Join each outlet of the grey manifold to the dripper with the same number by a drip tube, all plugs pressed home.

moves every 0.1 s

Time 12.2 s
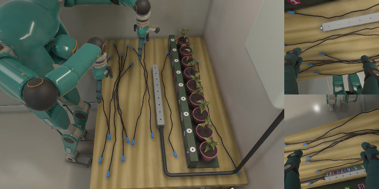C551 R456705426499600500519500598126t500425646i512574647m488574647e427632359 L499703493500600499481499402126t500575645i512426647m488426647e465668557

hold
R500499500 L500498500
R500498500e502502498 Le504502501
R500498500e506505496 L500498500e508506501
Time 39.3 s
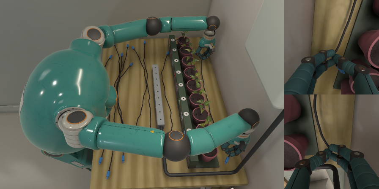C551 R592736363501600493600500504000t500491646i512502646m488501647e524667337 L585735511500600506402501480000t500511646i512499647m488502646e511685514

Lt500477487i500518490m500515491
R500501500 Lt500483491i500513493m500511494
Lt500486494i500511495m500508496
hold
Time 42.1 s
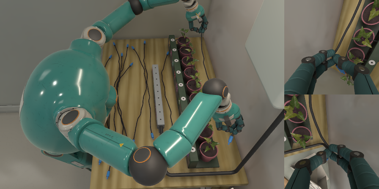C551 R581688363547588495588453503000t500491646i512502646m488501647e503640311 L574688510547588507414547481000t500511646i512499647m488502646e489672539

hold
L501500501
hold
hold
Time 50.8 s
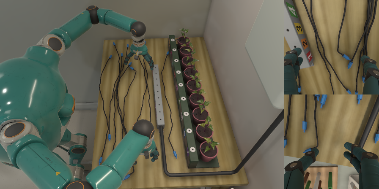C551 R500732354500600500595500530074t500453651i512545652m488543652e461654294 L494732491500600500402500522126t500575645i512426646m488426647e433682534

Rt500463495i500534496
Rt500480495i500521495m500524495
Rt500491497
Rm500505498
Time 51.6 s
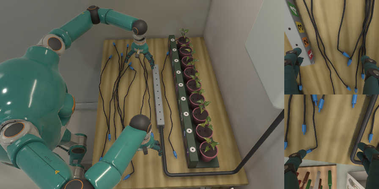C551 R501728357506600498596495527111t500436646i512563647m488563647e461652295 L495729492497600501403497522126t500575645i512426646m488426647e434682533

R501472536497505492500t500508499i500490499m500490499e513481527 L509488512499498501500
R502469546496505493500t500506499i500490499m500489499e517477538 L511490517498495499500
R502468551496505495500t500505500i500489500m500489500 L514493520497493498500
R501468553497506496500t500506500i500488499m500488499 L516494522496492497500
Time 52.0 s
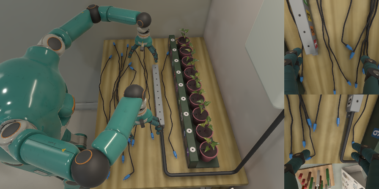C551 R502714378515599492597487520090t500443646i512551647m488551647e468644310 L500725499499600497401499515126t500575645i512426646m488426647e435680533

R502468554498505496500t500507500i500487495m500487494 L517494524495492497500
R503471555498504498500t500508500i500488490m500488490e510484555 L517497527496492497500
R504473556498504500500t500509500i500487486m500487486e507487559 L520499529496491498500
R504478555499503502500t500509497i500489489m500489490e505494557 L522503531498491499500
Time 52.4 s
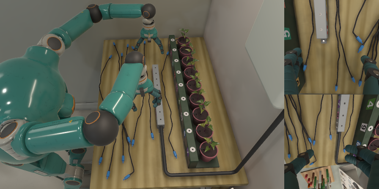C551 R503702399517598488598485514067t500451646i512536637m488535637e472637335 L508723509503600491400503503126t500575645i512426646m488426647e435680533

R504486553501501505500t500509493i500489494m500489494e504502555 L523509532500492501500
R505499543503497509500t500509489i500490497m500490497e504510541 L521514527503495505500
R505516530504495511500t500512487i500489499m500489499e507521525 L516521519506498508500
R504523515504495510500t500511490i500494499m500494499 L510520511507500508500
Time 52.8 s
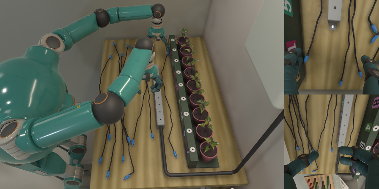C551 R505702418505599491599497517041t500465635i512523631m488523631e475641354 L516729521496600494400496495126t500575645i512426646m488426647e444682527

R502522505504495508500t500508495i500495500m500495500 L504516504506502506500
R500513501503497504500t500506498i500497500m500497500 L501509501504502504500
Rt500505500i500497500
R500500500t500508500 L500500500
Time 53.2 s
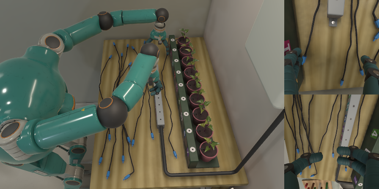C551 R505708420497600495598504521026t500475629i512518630m488518630e477647354 L517734523489599500401489496126t500575645i512426646m488426647e449684523

hold
Rt500505500
Rt500500499i500499500m500499500 L500501500
Rt500503498i500496499m500496499 L502508499
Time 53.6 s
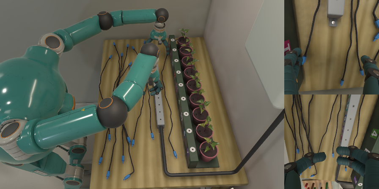C551 R505708420498600495598503521020t500480629i512517630m488517630e477647354 L517734522490599500401490496126t500575645i512426646m488426647e449684523

Rt500501500i500499500m500499500 L505516498500499500500
Rt500504499i500498499m500497499 L505519498
Rt500501501i500502501m500502501 L503517499
L501514500
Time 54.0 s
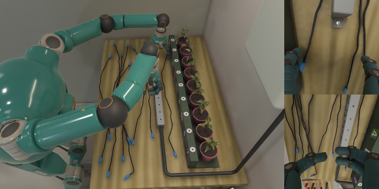C551 R505708420498600495598503521016t500483629i512515630m488515630e477647354 L519742522489599499401489496126t500575645i512426646m488426647e450687521

Rt500499501 L500511500
Ri500501500m500501500 L500509500
L500507500
L500504501
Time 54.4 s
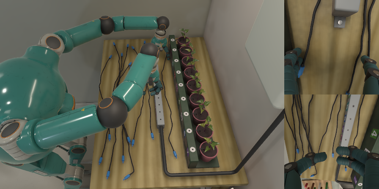C551 R505708420498600495598503521018t500482629i512517631m488517631e477647354 L519745522490599500401490496126t500575645i512426646m488426647e450689521

L500502501
hold
hold
L500501500500500500500
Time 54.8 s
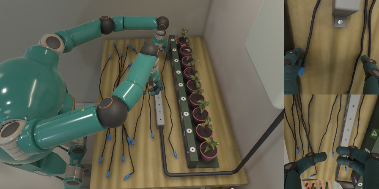C551 R505708420498600495598503521018t500482629i512517631m488517631e477647354 L519746522490600500401490496126t500575645i512426646m488426646e450689521

L499501500
L496501500
L493501500i500500501
L488500499i500501501
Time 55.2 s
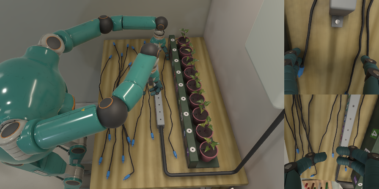C551 R505708420498600495598503521018t500482629i512517631m488517631e477647354 L517746522491600500401491496126t500575645i512424646m488425646e448689523

L484500499m500502501
L483500499i500503501
L484500499i500503501e486495512
L484501499i500503501
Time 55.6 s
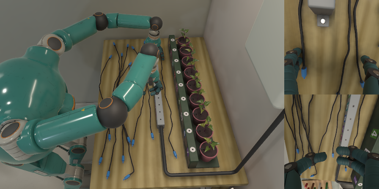C551 R505708420498600495598503521018t500482629i512517631m488517631e477647354 L510746521491600500401491496126t500575645i512425647m488425646e441688528

L484500500t500496500i500505500m500504500
L490493500t500488500i500513500m500513500
L498486500t500488500
L502484500500503500500t500490500i500511500m500511500
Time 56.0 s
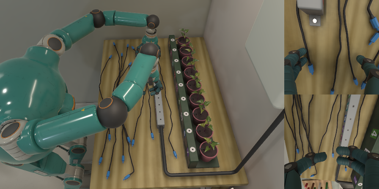C551 R505708420498600495598503521018t500482629i512517631m488517631e477647354 L506742521490600500401490496109t500564646i512438647m488438647e438686531

L503486502500507499500t500493500i500511500m500511500
L507488506501511499500t500494500i500511500m500512500
L511489510501513499500t500495500i500511500m500511500
L515492514501515498500t500494499i500511498m500511498
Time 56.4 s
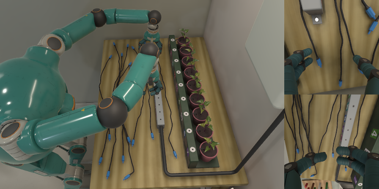C551 R505708420498600495598503521018t500482629i512517631m488517631e477647354 L510737525492600502401492513088t500556646i512451647m488451647e439684530

L517496516501516497500t500493500i500511494m500512494
L517500516501516497500t500492500i500512489m500512489
L516502516501516498500t500491499i500513486m500513486
L515503515501514498500t500491495i500511489m500511489
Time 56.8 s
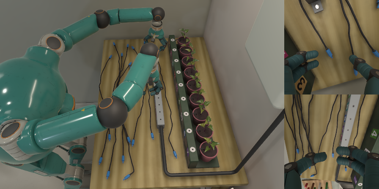C551 R505708420498600495598503521018t500482629i512517631m488517631e477647354 L518737532497600504407495537062t500546645i512467634m488468634e444684527

L513503512501512498500t500491492i500510494m500510494
L509502509501509499500t500490488i500509498m500509498
L506502506501506499500t500488488i500512500m500511500
L504501504501504499500t500490492i500505500m500505500
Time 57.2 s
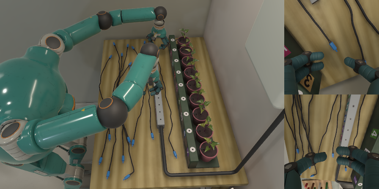C551 R505708420498600495598503521018t500482629i512517631m488517631e477647354 L521737535499600505412497547040t500534633i512477631m488477631e447684524

Lt500492496i500505500m500505500
L500500500500500500500t500494499i500503500m500503500
Lt500495500
Lt500493500
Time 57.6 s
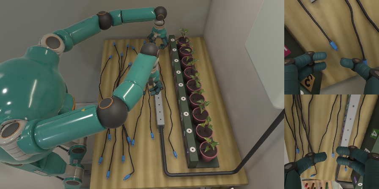C551 R505708420498600495598503521018t500482629i512517631m488517631e477647354 L522738536499600506412497548025t500525630i512483631m488482631e448684524

Lt500494500
Lt500495500
L500501499500499500500t500499499i500502499m500502499
L499502497500495500500t500498500i500500499m500501500
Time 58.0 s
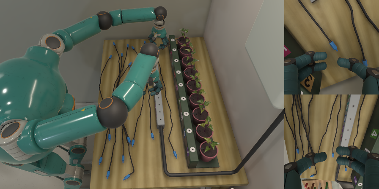C551 R505708420498600495598503521018t500482629i512517631m488517631e477647354 L522738535499600506412497547019t500520629i512484630m488483630e448684524

L497504494500491500500t500498499i500503499m500503499
L496505493500488500500t500498500i500499500m500499500
L496507492500486500500t500499500
L496508492499485500500
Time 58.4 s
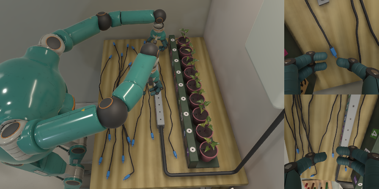C551 R505708420498600495598503521018t500482629i512517631m488517631e477647354 L520741532498600505404497529017t500518629i512483630m488483630e446686525

L497509493499485500500
L498510495500485500500
L498512497500485500500
L499510498500487500500
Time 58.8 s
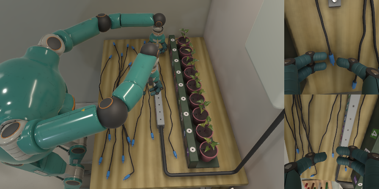C551 R505708420498600495598503521018t500482629i512517631m488517631e477647354 L519745530497600504400497509018t500518629i512483630m488483630e445688525

L500509499500490500500
L500511500e500501499
L500513500
L500511500
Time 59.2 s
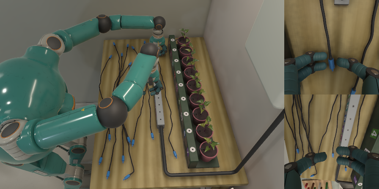C551 R505708420498600495598503521018t500482629i512517631m488517631e477647354 L519750530497600504400497500018t500518629i512483630m488483630e446690524

L499510500500500500500
L500505500
Li500500501
hold
Li500499502m500500501
Lt500495501i500503502m500504501
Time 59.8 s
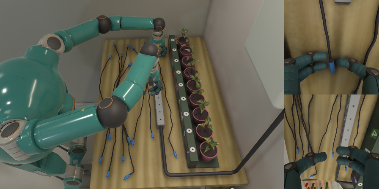C551 R505708420498600495598503521018t500482629i512517631m488517631e477647354 L519751530497600504400497500017t500518629i512484629m488483630e446691524

Lt500495500
Li500504501m500505500
Lt500496500i500504501m500505500
Lt500499500i500502501m500501500
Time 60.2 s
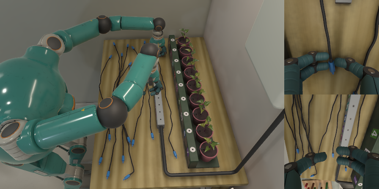C551 R505708419498600495598503521018t500482629i512517631m488517631e477647354 L519751530497600504400497500008t500513630i512487630m488488631e446691524

Lt500495496i500505498m500505497
Lt500489492i500510495m500511494
Lt500486490i500512493m500513492
L499501500t500487492i500510495m500512494
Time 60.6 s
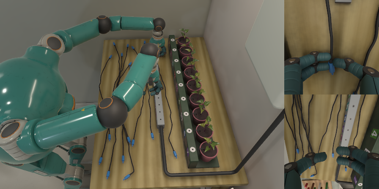C551 R505708420498600495598503521018t500482629i512517631m488517631e477647354 L519751530497600504400497500003t500510627i512491628m488489630e446691524

L499497500t500489493
L499492500t500490495i500508497m500511495
L500486500t500493496i500505498m500509496
L501482500t500494498i500504499m500508497
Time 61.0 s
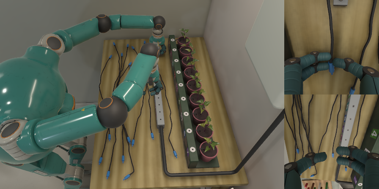C551 R505708420498600495598503521018t500482629i512517631m488517631e477647354 L519748530497600504400497500003t500510628i512491629m488488631e445689525

L501476500t500496499i500503499m500506498
L500475500t500497499i500502499m500505498
L500484500t500497499i500502499
Lt500497499i500502499
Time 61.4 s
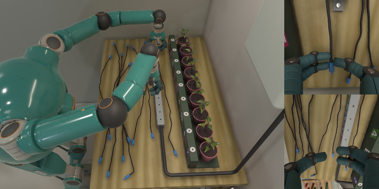C551 R505708420498600495598503521018t500482629i512517631m488517631e477647354 L519739530497600504400497500005t500511629i512490630m488488631e446686525

Li500502499m500505498
Lt500497499
R501500500501500499500t500495500i500505500m500505500 L500498499t500497498
R504499500503501497500t500487500i500513500m500513500 L500492497t500496497i500503498m500506497
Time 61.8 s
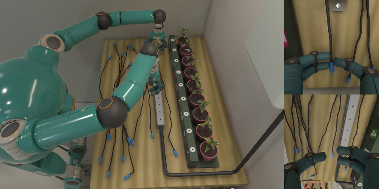C551 R505708420499600496598502521022t500479629i512519631m488519631e477647354 L519739530497600504400497500005t500512629i512490631m488488632e446686525

R508497500505503495500t500488501 L500483495
R511496499508505491500 L501474492
R514495500510506489500 L501468490
R515494500511507488500 L500465489
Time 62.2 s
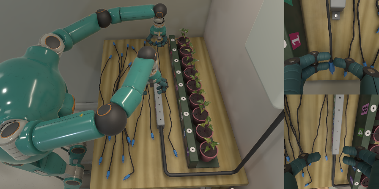C551 R511706420513599508598486512043t500469630i512529631m488530631e477645347 L519727526497600504400497500005t500512629i512490630m488489632e447682525

R516494500512507487500t500500499 L500464489
R516494500512507487500t500500499 L501463488
R514495500512507487500 L502462486500501499500e502477497
R511497502511508487500e496494484 L502461483500502496500e499476500
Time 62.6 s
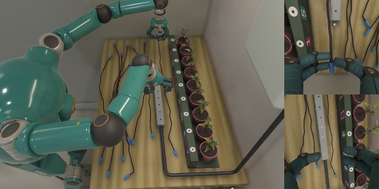C551 R518704420534591522594466497043t500469629i512530631m488530631e476644337 L519710520499600505400499501005t500512629i512490630m488489632e448674524

R507498504511507487500e496493488 L503459480500503493500e496477501
R502498506511507487500 L504459476500504490500e494478502
R500499506511507488500 L505458473500505488500
R499501507511507488500 L505458472500505487500
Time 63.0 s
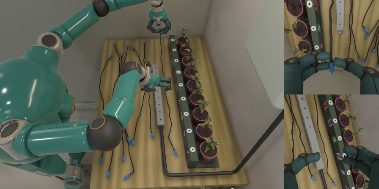C551 R519703423551581530586452483043t500469629i512530631m488530631e475642333 L521694511512599505401512507005t500512629i512490630m488489632e446665524

R499500507512507488500 L505457472500505487500
R498501507511506488500 L505457472500506487500
R498501507511507488500 L505457471500506487500
R499501508511507488500 L505458472500506487500
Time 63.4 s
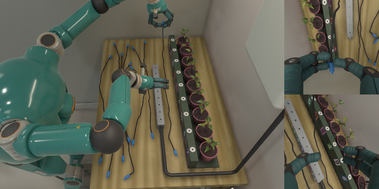C551 R519703426568564536574441466043t500469629i512530631m488530631e476645333 L524675498532595503406531515005t500512629i512490630m488489632e447660523

R499500508511507487500 L505458473500505487500
R499500508511506488500 L505459473500505487500e504485492
R499500507511506489500 L505463475500505488500
R499500506508505491500e505513511 L504470480500504491500
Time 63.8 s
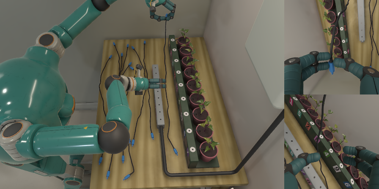C551 R519703430582543538557436448043t500469629i512530631m488530631e479653337 L526655486552586500417550523005t500512629i512490630m488489632e449654519

R499500505506504493500e503507509 L503478486500503493500
L501489493
R500499501 L500496498
hold
